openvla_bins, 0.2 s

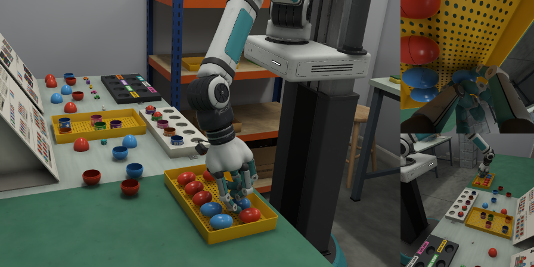R 92 149 936, 30 91 27, 91 -19 -37, 20, tips 0 29 98, 22 -5 148, 5 -12 115, -6 -11 115, -23 -7 149. Camera 527, 5 -92 -39

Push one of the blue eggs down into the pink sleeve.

128 128 128 128 128 128 36 128 128 128 128 128 128 128 128 128 128 128 128 128 128 128
